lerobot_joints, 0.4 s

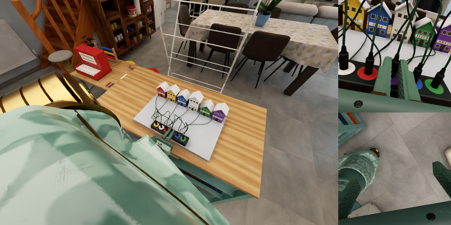R joints 91 -7 69 106 29 144 24, 335 -501 444, 0 0 -100, 0 -100 0, 110. L joints 9 44 -82 90 -37 -105 -14, 328 309 73, 96 28 -9, 28 -96 2, 11. Torso joints 448. Base. Head 48 52. Camera 84 55 698, 41 46 -79, 74 -67 0
{"right_j1.pos": 90.9, "right_j2.pos": -7.1, "right_j3.pos": 68.7, "right_j4.pos": 106.1, "right_j5.pos": 29.0, "right_j6.pos": 143.7, "right_j7.pos": 23.8, "right_grip.pos": 100, "left_j1.pos": 9.0, "left_j2.pos": 43.9, "left_j3.pos": -82.5, "left_j4.pos": 90.0, "left_j5.pos": -37.5, "left_j6.pos": -104.9, "left_j7.pos": -13.7, "left_grip.pos": 10, "t1.pos": 447.9, "forward.pos": 0.0, "left.pos": 0.0, "turn_left.pos": 0.0, "pan.pos": 47.9, "tilt.pos": 52.1}

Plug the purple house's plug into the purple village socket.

{"right_j1.pos": 91.0, "right_j2.pos": -7.2, "right_j3.pos": 68.6, "right_j4.pos": 106.1, "right_j5.pos": 28.9, "right_j6.pos": 143.7, "right_j7.pos": 23.9, "right_grip.pos": 100, "left_j1.pos": 9.1, "left_j2.pos": 42.7, "left_j3.pos": -82.6, "left_j4.pos": 87.4, "left_j5.pos": -37.6, "left_j6.pos": -104.0, "left_j7.pos": -12.9, "left_grip.pos": 0, "t1.pos": 447.5, "forward.pos": 0.0, "left.pos": 0.0, "turn_left.pos": 0.0, "pan.pos": 47.8, "tilt.pos": 52.0}
